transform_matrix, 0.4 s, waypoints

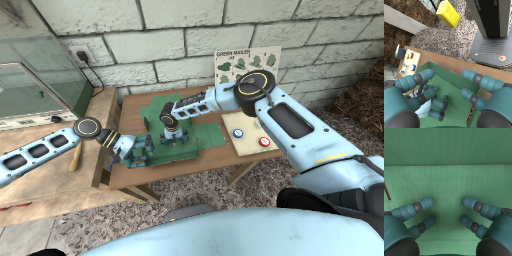R 472 0 0, 0 0 -100, 2 100 0, 42, tips 19 -29 113, 19 29 113, -19 29 113, -19 -29 113. L 350 99 124, -31 -70 -64, -29 71 -64, 41, tips 19 29 113, 19 -29 113, -19 -29 113, -19 29 113. Base. Head -12 54. Camera 121 -14 593, 57 -12 -81, -21 -98 0
right matrix: -1.000 0.019 0.001 0.472 0.019 1.000 0.000 0.000 -0.001 0.000 -1.000 0.000; gripper: 0.042; thumb: 0.019 -0.029 0.113; index: 0.019 0.029 0.113; middle: -0.019 0.029 0.113; ring: -0.019 -0.029 0.113
left matrix: -0.907 -0.289 -0.306 0.350 0.012 0.709 -0.705 0.099 0.421 -0.643 -0.640 0.124; gripper: 0.041; thumb: 0.019 0.029 0.113; index: 0.019 -0.029 0.113; middle: -0.019 -0.029 0.113; ring: -0.019 0.029 0.113
base: 0.000 0.000 0.000
head: -0.210 0.943

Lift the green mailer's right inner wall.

right matrix: -1.000 0.017 -0.002 0.467 0.017 1.000 0.019 -0.006 0.002 0.019 -1.000 0.083; gripper: 0.057; thumb: 0.019 -0.037 0.118; index: 0.019 0.037 0.118; middle: -0.019 0.036 0.118; ring: -0.019 -0.036 0.118
left matrix: -0.950 -0.036 -0.312 0.349 0.158 0.803 -0.575 0.091 0.271 -0.595 -0.757 0.120; gripper: 0.027; thumb: 0.019 0.023 0.110; index: 0.019 -0.022 0.109; middle: -0.019 -0.021 0.109; ring: -0.019 0.021 0.109
